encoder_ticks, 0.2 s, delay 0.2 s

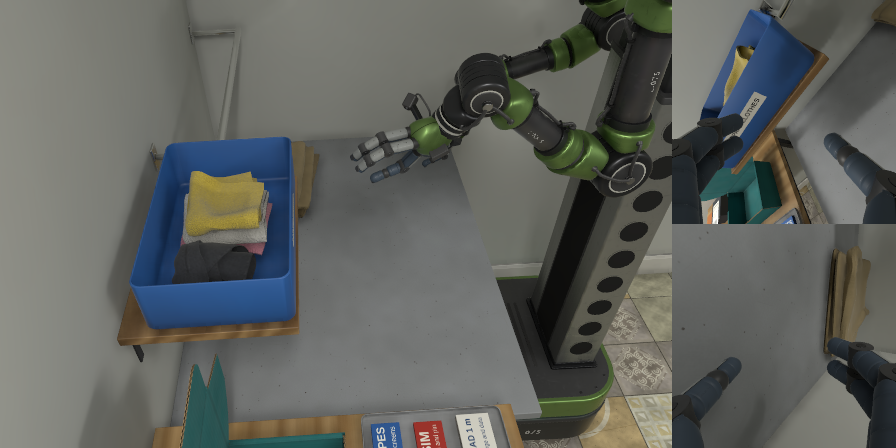R joints -8 -37 113 -1 -67 7, 336 -201 87, 76 1 -64, 64 1 76, 80, tips 0 -49 146, 12 48 147, -12 48 147. L joints 9 -10 142 18 -105 25, 502 251 388, 88 12 -46, -34 -50 -79, 75, tips 0 46 146, 12 -45 147, -12 -46 147. Torso joints 722. Base. Camera 574 1041 1001, -1 -73 -68, -100 4 -3
1959,1633,3338,2033,1285,2133,80,0,-49,146,12,48,147,-12,48,147,2151,1930,3661,2257,853,2330,75,0,46,146,12,-45,147,-12,-46,147,722,0,0,2048

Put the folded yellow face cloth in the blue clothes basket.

1959,1633,3338,2033,1286,2133,80,0,-49,146,12,48,147,-12,48,147,2145,1809,3639,2164,963,2187,77,0,47,146,12,-47,147,-12,-46,147,722,0,0,2048
